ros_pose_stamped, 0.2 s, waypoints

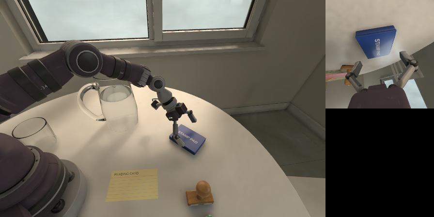R 356 -181 40, 13 -57 -81, 99 14 6, 92. Camera 68 -290 395, 61 45 -65, 60 -80 0
pose: {position: {x: 0.3558, y: -0.1813, z: 0.0402}, orientation: {x: 0.632, y: 0.711, z: -0.179, w: 0.252}}
gripper: {position: 0.0920}

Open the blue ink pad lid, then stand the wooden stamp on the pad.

pose: {position: {x: 0.3559, y: -0.1832, z: 0.0177}, orientation: {x: 0.628, y: 0.714, z: -0.177, w: 0.253}}
